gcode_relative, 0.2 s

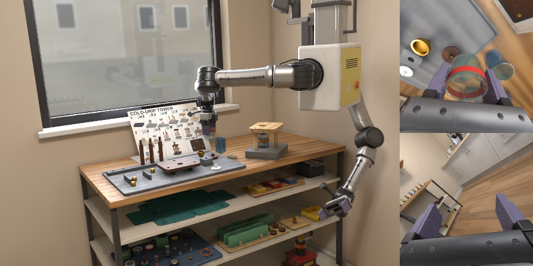R -97 238 682, -7 100 5, 85 8 -52, 94. L 586 137 942, 0 0 -100, 17 -99 0, 56. Base. Camera -595 1670 1344, 62 -76 -21, -78 -62 -6

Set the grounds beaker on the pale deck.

T2 G91 G1 X-31.7 Y-24.1 Z19.4 A-0.1 B0.3 C1.3 S46.4
